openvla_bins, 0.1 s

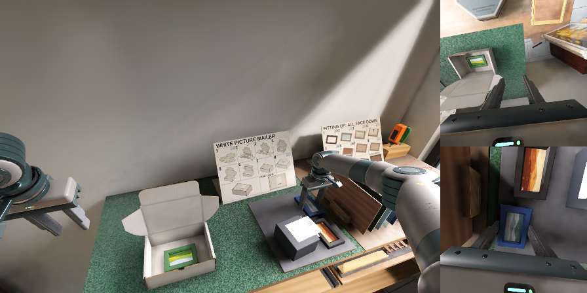R 421 273 947, 0 85 53, -96 15 -23, 79. L -368 198 496, -7 68 73, -96 14 -23, 50. Base. Camera 762, 0 -85 -53

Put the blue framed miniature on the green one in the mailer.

128 113 119 128 128 128 139 128 128 128 128 128 128 99 128 128 128
